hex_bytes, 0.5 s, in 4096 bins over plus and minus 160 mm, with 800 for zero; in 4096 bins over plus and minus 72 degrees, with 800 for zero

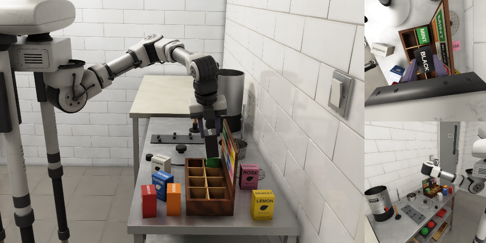R 98 412 1052, 14 97 21, 99 -15 1, 39. Base. Camera 607, 1 34 94, 100 -2 0

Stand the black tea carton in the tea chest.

7CA7DF8DD800800800ABB800800800
